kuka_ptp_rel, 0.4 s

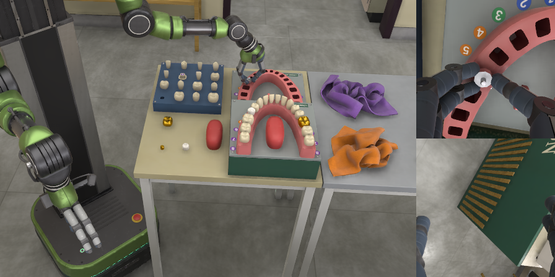R joints 0 16 88 0 -112 0, 618 -220 212, 53 0 -85, 85 0 53, 126, tips 0 -75 146, 12 74 147, -12 74 147. L joints 67 2 78 10 -42 165, 273 635 58, 0 0 -100, 55 83 0, 11, tips 0 14 145, 12 -15 146, -12 -13 146. Torso joints 817. Base. Camera 1276 -369 1153, -55 44 -71, 62 79 1

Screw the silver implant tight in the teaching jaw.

R: PTP_REL {A1 -0.01, A2 -0.06, A3 0.12, A4 0.00, A5 -0.04, A6 0.01}
L: PTP_REL {A1 5.35, A2 3.55, A3 -4.38, A4 25.94, A5 -17.01, A6 -49.80}
L: GRIP(0.0)
L: SET_thumb({thumb_x 0.0, thumb_y -4.0, thumb_z -2.4})
L: SET_index({index_x 0.0, index_y 2.3, index_z -1.1})
L: SET_middle({middle_x 0.0, middle_y 2.8, middle_z -1.2})
